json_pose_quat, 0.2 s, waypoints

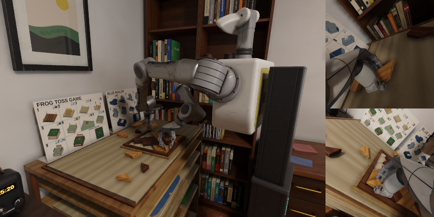R 363 125 56, 4 1 -100, 97 25 4, 20, tips 15 31 134, 26 68 135, 7 66 135, -11 47 60. L 722 -119 36, 3 -2 -100, -76 65 -3, 50, tips 13 -18 134, 26 -83 136, 7 -84 136, -11 -44 71. Base. Camera -177 790 449, 63 -74 -22, -76 -65 1
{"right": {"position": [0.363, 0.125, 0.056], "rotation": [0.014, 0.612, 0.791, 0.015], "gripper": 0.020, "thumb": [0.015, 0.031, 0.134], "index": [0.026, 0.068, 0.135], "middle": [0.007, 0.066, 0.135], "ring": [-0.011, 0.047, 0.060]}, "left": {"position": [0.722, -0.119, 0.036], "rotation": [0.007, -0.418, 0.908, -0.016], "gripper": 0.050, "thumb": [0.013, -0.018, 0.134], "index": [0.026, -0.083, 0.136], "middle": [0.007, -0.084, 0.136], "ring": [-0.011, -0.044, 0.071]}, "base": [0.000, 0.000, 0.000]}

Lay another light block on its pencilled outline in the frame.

{"right": {"gripper": 0.021, "thumb": [0.015, 0.030, 0.134], "index": [0.026, 0.069, 0.135], "middle": [0.007, 0.067, 0.135]}, "left": {"gripper": 0.041, "thumb": [0.014, -0.021, 0.134], "index": [0.026, -0.078, 0.136], "middle": [0.007, -0.078, 0.136], "ring": [-0.011, -0.044, 0.072]}}
